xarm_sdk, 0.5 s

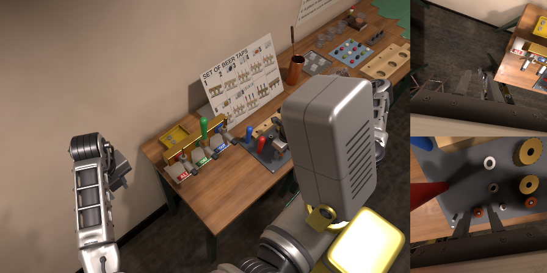R 299 -294 22, 0 0 -100, -7 -100 0, 38. L 460 315 353, 0 0 -100, 0 -100 0, 34. Base. Camera 60 348 1052, 42 -38 -82, -70 -72 -3
right.set_servo_cartesian([299.5, -293.7, 22.3, -179.9, -0.1, -3.8])
right.set_gripper_position(292)
left.set_servo_cartesian([460.3, 314.6, 352.7, -180.0, 0.1, 0.2])
left.set_gripper_position(260)
base.move(0.0, 0.0, 0.0)

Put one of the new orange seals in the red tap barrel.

right.set_servo_cartesian([300.0, -292.9, 33.2, -179.9, -0.1, -3.8])
right.set_gripper_position(0)
left.set_servo_cartesian([460.3, 314.5, 352.8, -180.0, 0.1, 0.2])
